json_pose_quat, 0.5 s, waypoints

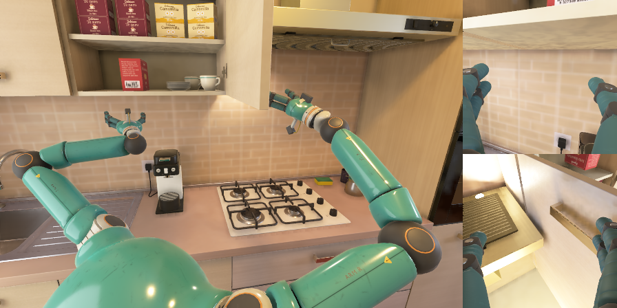R 529 -43 611, 27 88 39, -96 29 0, 126, tips 0 -75 146, 12 74 147, -12 74 147. L 354 541 511, 41 86 31, 91 -42 -2, 120, tips 0 69 146, 12 -68 147, -12 -69 147. Camera -175 -363 635, 79 54 -29, 57 -82 0
{"right": {"position": [0.529, -0.043, 0.611], "rotation": [0.669, -0.330, 0.443, 0.497], "gripper": 0.126, "thumb": [0.000, -0.075, 0.146], "index": [0.012, 0.074, 0.147], "middle": [-0.012, 0.074, 0.147]}, "left": {"position": [0.354, 0.541, 0.511], "rotation": [0.440, -0.499, -0.310, -0.679], "gripper": 0.120, "thumb": [0.000, 0.069, 0.146], "index": [0.012, -0.068, 0.147], "middle": [-0.012, -0.069, 0.147]}}

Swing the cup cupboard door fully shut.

{"right": {"position": [0.507, -0.021, 0.611], "rotation": [0.669, -0.330, 0.444, 0.497]}, "left": {"position": [0.355, 0.541, 0.510], "middle": [-0.012, -0.068, 0.147]}}
